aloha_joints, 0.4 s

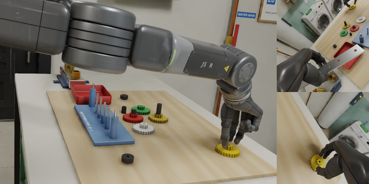R joints 87 25 -96 42 105 -45 -18, 700 -214 43, -1 0 -100, 87 49 0, 30, tips 15 24 124, 23 69 125, 6 69 125, -10 40 66, -22 39 59. L joints 130 81 -119 121 86 -59 21, 424 322 182, 0 0 -100, -94 35 0, 23, tips 15 -28 124, 24 -65 126, 6 -66 125, -10 -43 56, -22 -42 51. Torso joints 298. Base. Camera 194 -827 355, 37 89 -28, 93 -36 10
[2.261, 1.410, -2.075, 2.104, 1.505, -1.033, 0.372, 0.24, 0.015, -0.028, 0.124, 0.024, -0.065, 0.126, 0.006, -0.066, 0.125, -0.010, -0.043, 0.056, -0.022, -0.042, 0.051, 1.513, 0.441, -1.681, 0.727, 1.824, -0.788, -0.322, 0.32, 0.015, 0.024, 0.124, 0.023, 0.069, 0.125, 0.006, 0.069, 0.125, -0.010, 0.040, 0.066, -0.022, 0.039, 0.059, 0.298, 0.000, 0.000, 0.000]

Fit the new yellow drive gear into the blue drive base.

[2.262, 1.410, -2.075, 2.104, 1.506, -1.034, 0.372, 0.08, 0.017, -0.048, 0.118, 0.022, -0.053, 0.122, 0.006, -0.057, 0.121, -0.011, -0.044, 0.056, -0.022, -0.042, 0.051, 1.491, 0.433, -1.672, 0.712, 1.822, -0.772, -0.334, 0.18, 0.015, 0.030, 0.124, 0.023, 0.061, 0.126, 0.006, 0.061, 0.125, -0.010, 0.040, 0.066, -0.021, 0.039, 0.059, 0.298, 0.000, 0.000, 0.000]
